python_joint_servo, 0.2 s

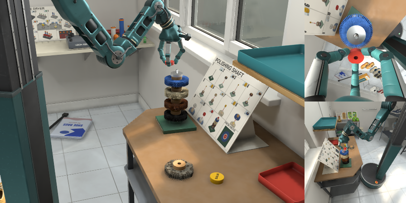R joints -49 28 106 -14 -96 -164, 411 337 290, 0 0 -100, -89 -45 0, 33, tips 0 -24 152, 22 13 152, -22 12 152. Torso joints 775. Base. Camera 578 -1120 749, -15 90 -40, 99 16 0
arm.servo_j([-0.851, 0.492, 1.843, -0.245, -1.671, -2.866])
arm.gripper.move(0.033)
arm.move_thumb(0.000, -0.024, 0.152)
arm.move_index(0.022, 0.013, 0.152)
arm.move_middle(-0.022, 0.012, 0.152)
torso.move(0.775)
base.move(0.000, 0.000, 0.000)

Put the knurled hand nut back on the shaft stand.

arm.servo_j([-0.768, 0.501, 1.824, -0.195, -1.647, -2.923])
arm.gripper.move(0.018)
arm.move_thumb(0.000, -0.012, 0.147)
arm.move_index(0.007, 0.004, 0.145)
arm.move_middle(-0.006, 0.004, 0.145)
